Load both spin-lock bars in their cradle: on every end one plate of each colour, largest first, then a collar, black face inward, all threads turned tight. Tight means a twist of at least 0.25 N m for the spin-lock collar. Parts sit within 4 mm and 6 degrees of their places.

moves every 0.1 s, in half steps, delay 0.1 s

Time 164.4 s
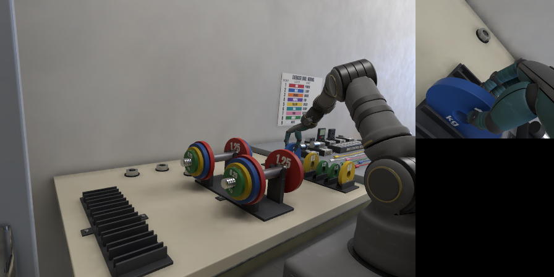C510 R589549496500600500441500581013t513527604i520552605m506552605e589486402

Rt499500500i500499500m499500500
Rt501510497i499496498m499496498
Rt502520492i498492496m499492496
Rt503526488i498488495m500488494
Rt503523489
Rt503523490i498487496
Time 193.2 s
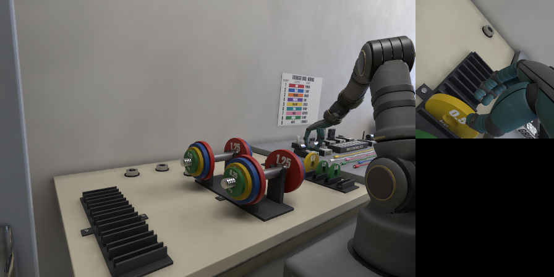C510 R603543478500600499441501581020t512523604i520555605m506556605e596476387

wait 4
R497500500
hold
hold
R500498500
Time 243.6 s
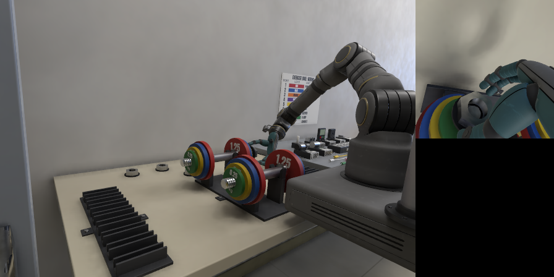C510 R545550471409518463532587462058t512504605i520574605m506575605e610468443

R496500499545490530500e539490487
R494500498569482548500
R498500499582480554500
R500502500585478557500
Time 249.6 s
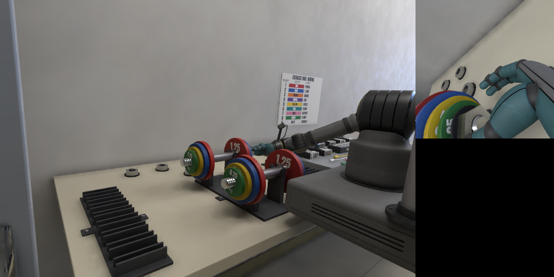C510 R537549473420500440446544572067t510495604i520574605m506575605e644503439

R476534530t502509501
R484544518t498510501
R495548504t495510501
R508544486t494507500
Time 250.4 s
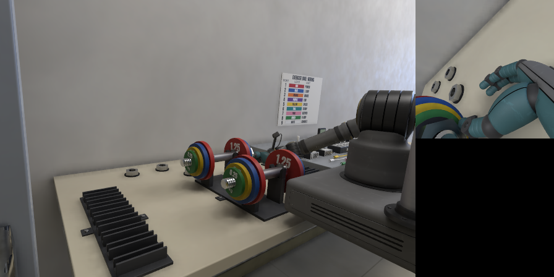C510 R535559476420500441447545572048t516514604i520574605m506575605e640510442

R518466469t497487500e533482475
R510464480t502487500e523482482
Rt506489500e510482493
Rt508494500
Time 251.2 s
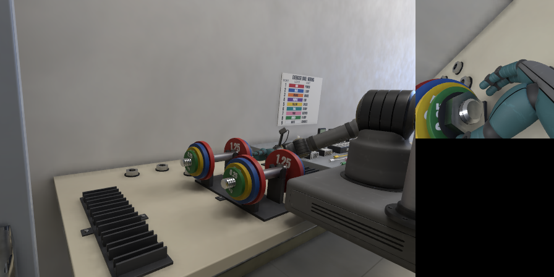C510 R539554469420500440447544572064t513498604i520574605m506575605e646506437

R505478486t499505501
R506474485
hold
R502494497t499502500
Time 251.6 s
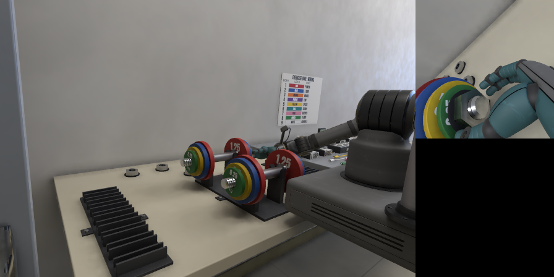C510 R539551468420500440447544572060t513502605i520574605m506575605e648504436

hold
hold
hold
R500500500506500505500t500504500i500496500m500496500
R500500503511500508500t500508500m500496499
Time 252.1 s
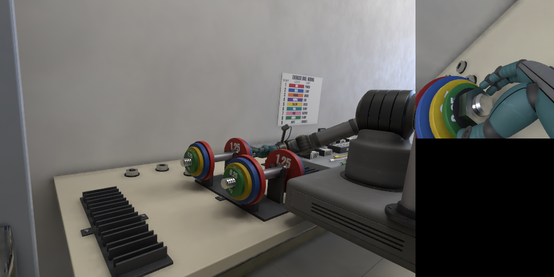C510 R540550467420500440446544572058t513504605i520574605m506575605e648503436

Rt500501500i500498500m500498500
Rt500504500i500495500m500495500
R502500501t500504500m500495500
Rt500504500i500495500
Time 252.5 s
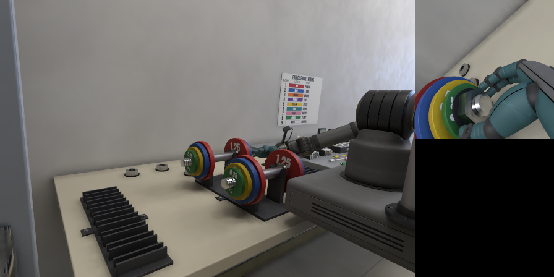C510 R540550467420500440445539574046t513510605i520569605m506569605e649507435

Rt500504500i500495500m500495500
Rt500504500i500495500m500495500
Rt500504500i500495500m500498500
Rt500504500i500501500m500501500
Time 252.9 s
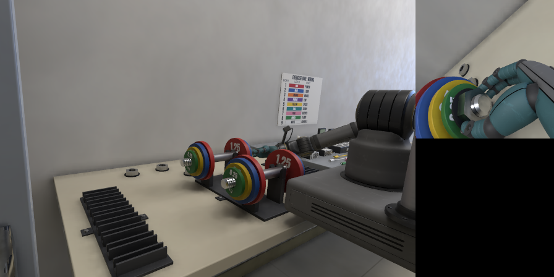C510 R540550468420500440445539574039t513513605i520565606m506565605e649506435

Rt501513498i500493499m500493498
Rt502528492i499485497m499485496
Rt504538485i498478494m499479492
R499500502497500498500m499480493
R500500500476500482500t504538484i498477494m499478492
R500500500450500464500i498478494
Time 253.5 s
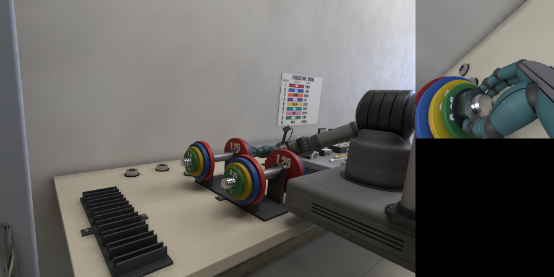C510 R540550467420500440446543572035t513516605i520564605m505564605e649504436

R498500499432500451500
R497500500428500446500
R497500500428500446500
R498500499428500446500
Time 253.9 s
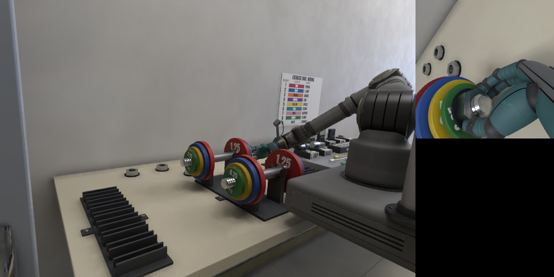C510 R540550467420499441467583544035t511515604i520562605m505564605e634481441

R500500497427500444500e404446520
R501500496430498447500t511540484i497482495
R502500497451498462500t516539484
R500498500i496481494m500481493
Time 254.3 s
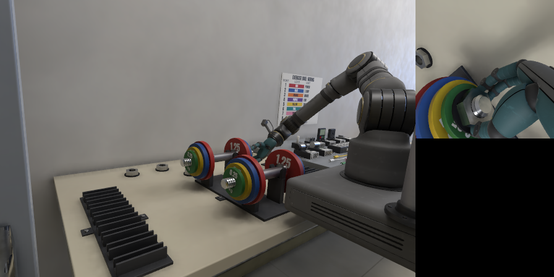C510 R540550467419500441493599509031t502518603i522561605m504561605e622475444

Rt519537484i496480493m500483493
hold
Rt521537484i496479493m500482493
Rt516529491i496483496m500486495
Rt506510499i498494499m500495499
Rt499499500i499500500m499500500
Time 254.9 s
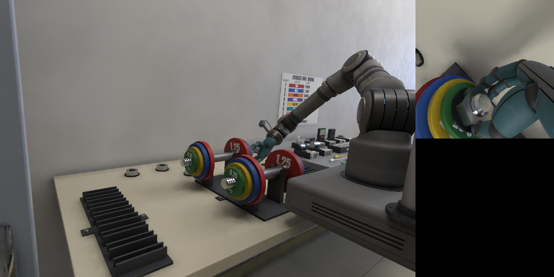C510 R540550467420501441498600504030t502518603i523562605m505561605e618474444

Rt500499500i499501500m500501500
Rt501498500i499502500m500501500
Rt502498500i500502500m500502500
Rt503494500i500505500m500505500
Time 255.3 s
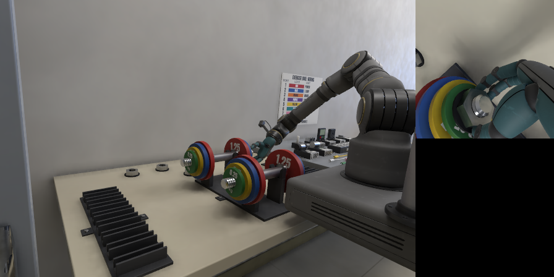C510 R540550467420500441498600504036t501515603i522565605m504564605e618474445

Rt508488501i499512500m501512500
Rt510488501i498510500
Rt508493501i498505500m501506500
Rt505499501i499499500m501500500
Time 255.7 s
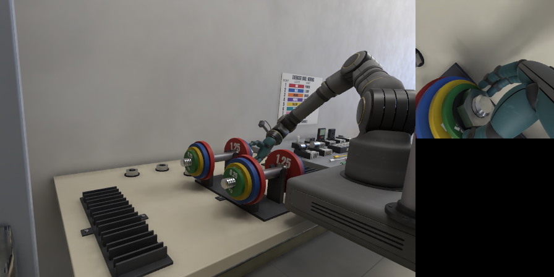C510 R540550467420500441498600503057t509505604i521575605m505574605e618474445

Ri499498500m500498500
hold
Rt501501500
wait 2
R500500500528500520500
R502500501554500542500t500502500i500498500m500498500
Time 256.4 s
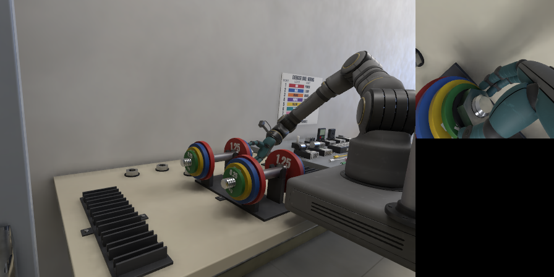C510 R540550467420500441498600503055t512506604i520573605m505573605e618474445

R502498501573500556500t500506500i500497500m500497500
R499494504574502554500t500502500i500498500m500498500
R498494506552502538500t500505500i500495500m500495500
R499496504526502519500t500505500i500495500m500495500
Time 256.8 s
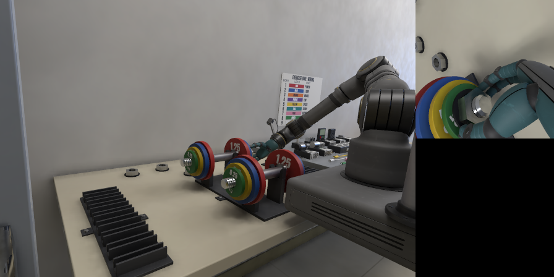C510 R540550467420500440470587540049t513509604i520571605m505571605e631479442

Rm500495500
Rt500504500i500495500m500495500
Rt500504500i500495500m500495500
R500500500t500499500i500495500m500499500
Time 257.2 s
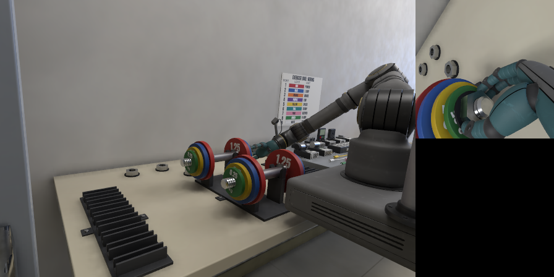C510 R540550468419500441464579550039t513513605i520565606m505565606e636483441

Rt501509499m500495499
Rt502525494i499489498m500488496
Rt504538486i498482495m499482493
R500500500497500498500t504538485i498480495m499481493
R500500500484500488500t504539484i498478494m499479492
R500502500469500478500e460470508
R498502499460500471500
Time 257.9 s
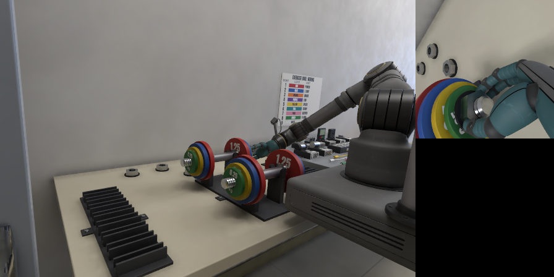C510 R540550468419500441467583545035t512516604i521563605m505564605e635481441

R498502499458498469500i497480494
R500502497470498476500
Rt511540483
hold
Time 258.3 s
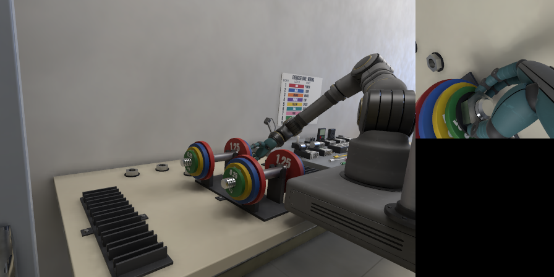C510 R539550468419500441481595526034t505515604i521560605m507564605e625476443

Rt515540483i497483495
hold
R504502495495500496500
R502502497485500489500t515540483m498478492
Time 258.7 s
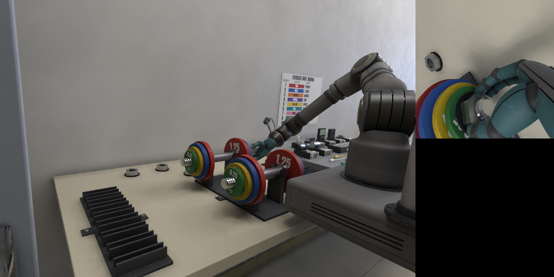C510 R539550468419500441482595526034t507515604i522561605m507564605e625475443

R501502496476500482500
R501502496477500484500t516540483i496482495
hold
Rt518541482m496477491
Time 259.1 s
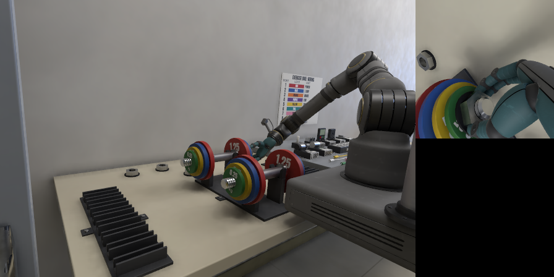C510 R539550468419500441488598516034t506515604i521560605m508564605e621474444

hold
hold
hold
Rt511540482i498480494m498479492
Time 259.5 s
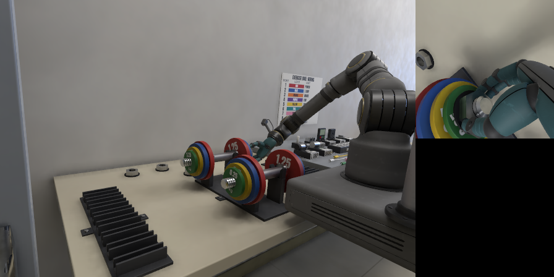C510 R540550468419500441489598515035t514515605i520562606m506563605e621474444

hold
hold
hold
hold
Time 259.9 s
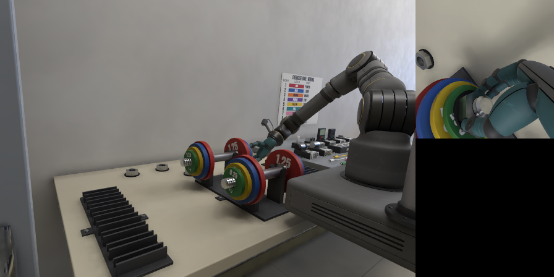C510 R540550468419500441489598515035t514515604i520562606m505563605e621474444

hold
Rt510539484m499480493
Rt505520495i499490498m500490497
Rt500499500i500500501m500499500
Ri500501500m500501500
Rt501499500i500502500m500502500
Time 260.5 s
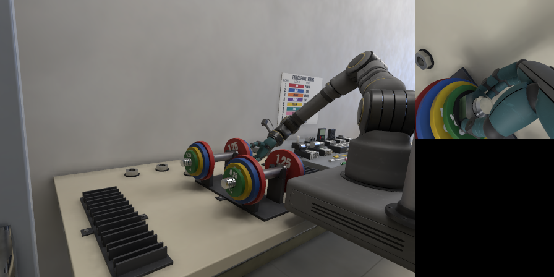C510 R540550468419500441489598515037t514514605i520563606m505564605e621474444

Rt501499500i500502500m500502500
Rt501498500i500503500m500503500
Rt500491499i500508499m500508499
Ri500509499m500511499
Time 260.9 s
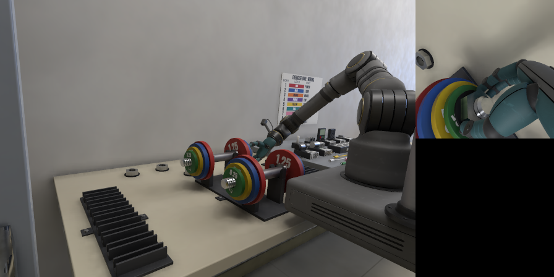C510 R539550468419500441490598514043t514511605i520566606m505567606e621474444

Rt499494500i500505500m500507500
Rt499499500m500501500
Rm500497500
Rm500497500
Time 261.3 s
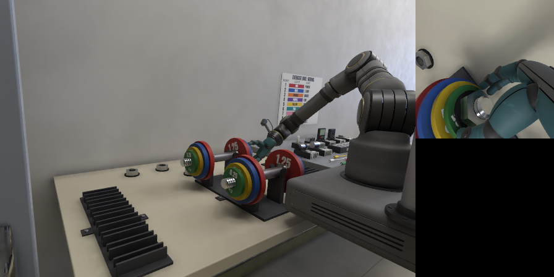C510 R539550468419500441490598514057t513505604i520573606m505575605e621474444

hold
hold
R524498518
R542490538501498498500
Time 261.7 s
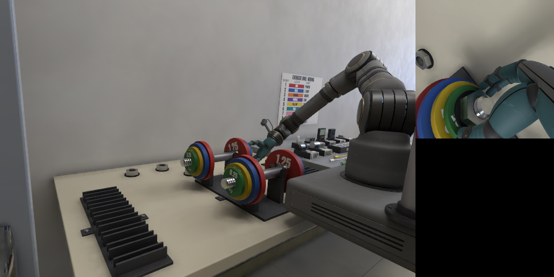C510 R539550468419500441490598514055t513505604i520573606m505573605e621474444

R530466564515488493500
R497438582532478486500
R460414589549468481500
R441404591556464477500
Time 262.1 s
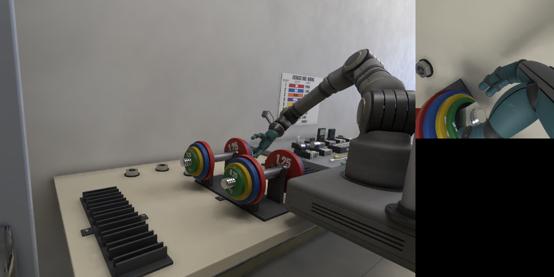C510 R543543480425512435493596525055t513505604i520573606m505573605e618473444

R436406582559464476500
R442416569562462476500
R454432550561460477500
R465450534560458479500
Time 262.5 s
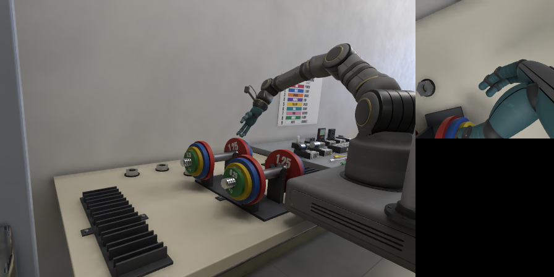C510 R533527495449552431496579562055t513505604i520573606m505573605e599469443

R478468516557456482500
R489480505559454483500
R501488488557454482500e508446459
R512490474559454483500
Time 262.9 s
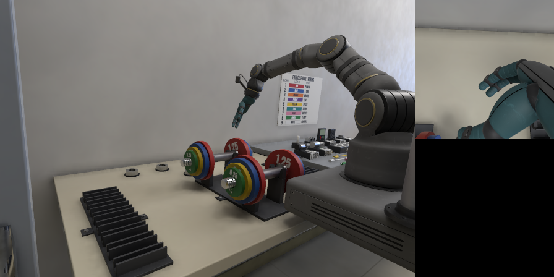C510 R531524497472576442485556581055t513505604i520573606m505573605e595465440

R525492456558454485500
R537494438558454488500
R552494414557452492500
R564496401556454494500
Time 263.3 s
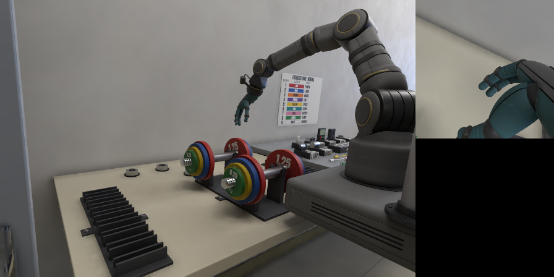C510 R537523487494596474460522589055t513505604i520573606m505573605e601447421

R561500409544462495500
R550506428531472495500
R539508447521480495500
R525504469512488497500
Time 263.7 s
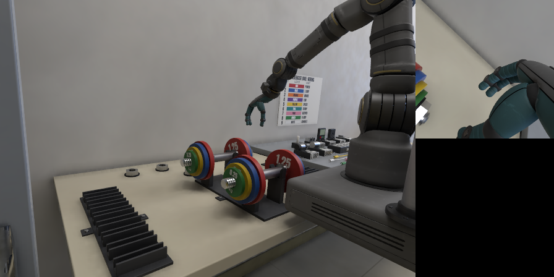C510 R546523475499600495444503583055t513505604i520573606m505573605e601440400

R512500487
hold
R502500501500500500500
hold
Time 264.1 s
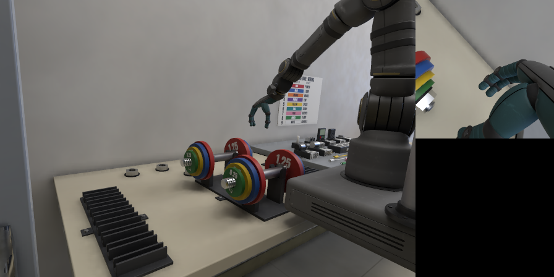C510 R549523472500600500441500581055t513505604i520573606m505573605e596439391

hold
B500501500
B500507500
B500520500
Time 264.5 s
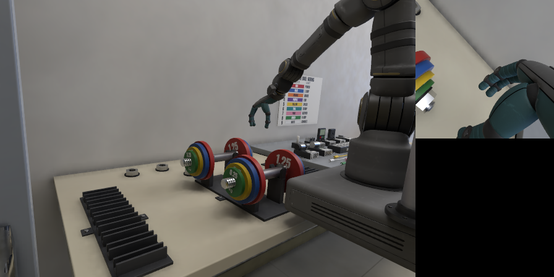C510 R548523472500600500441500581055t513505604i520573606m505573605e595439390

B500534500
B500546500
B500555499
B500560499
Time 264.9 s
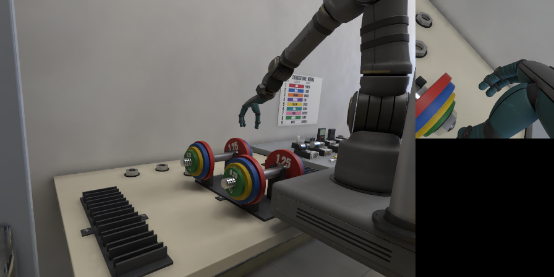C510 R533523461500600500441500581055t513505604i520573606m505573605e580439379

B500561500
B500559500
B500553500
B500544500
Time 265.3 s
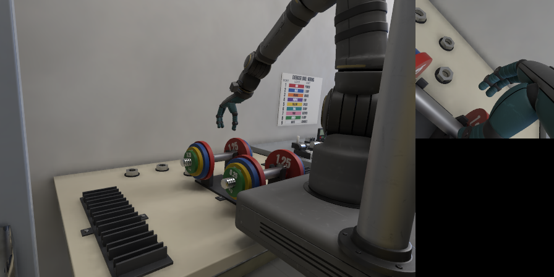C510 R515523447500600500441500581055t513505604i520573606m505573605e565439368

B500531500
B500517499
hold
hold
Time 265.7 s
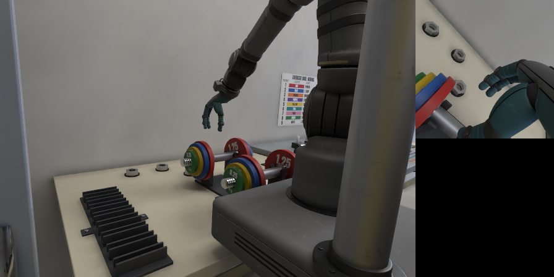C510 R506523441501600500441500581055t513505604i520573606m505573605e553439360

hold
hold
R475506507498498503500t500501500
R447512516494494508500i500499499m500499500
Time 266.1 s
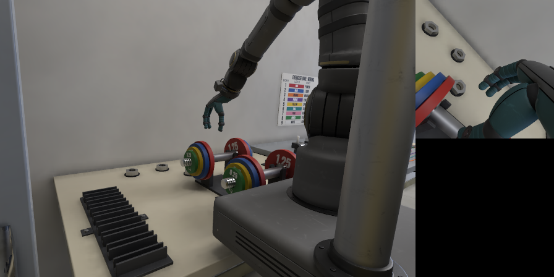C510 R506523441500600500441500581055t513505604i520573606m505573605e553439360

R409518528492492514500t500505501i500500499m500498500
R382528533490488517500t500501500i500499499m500499500
R367542535491488513500
R362554534495488506500
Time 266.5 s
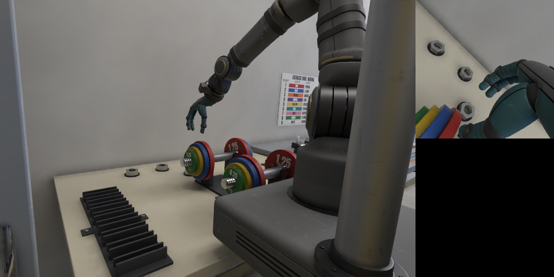C510 R489527445492600494436500577051t513508604i520572605m505571605e560442378

R362562531500488503500i500500501
R365566531503488502500
R370572530506488499500
R373576529507488497500
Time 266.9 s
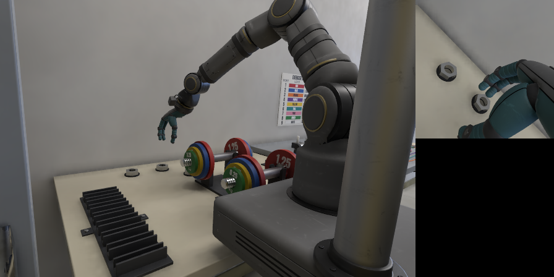C510 R464538451491599492431500572052t513507604i520572606m505572605e547453396

R374580528510488493500
R382582526513490489500
R400572522513492489500
R424556517509494491500
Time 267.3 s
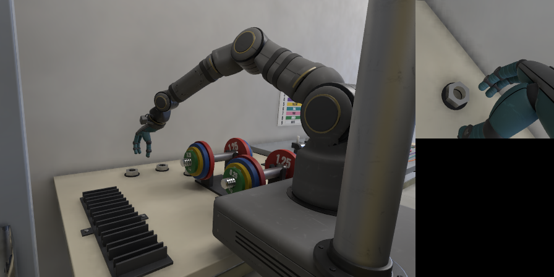C510 R440554456498600497426501567052t513507604i520571606m505572605e524477404

R456532510506496495500
hold
hold
hold
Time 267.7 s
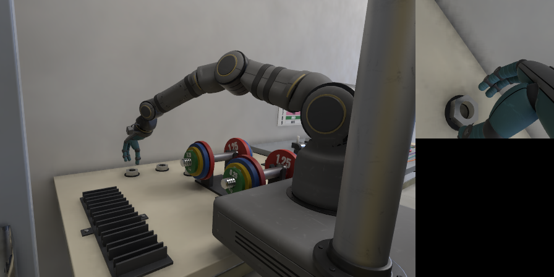C510 R434559458501600500424501565052t513507604i520571606m505572605e518485403

hold
hold
R502498501
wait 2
R497520510500498500500
R493542517500496500500
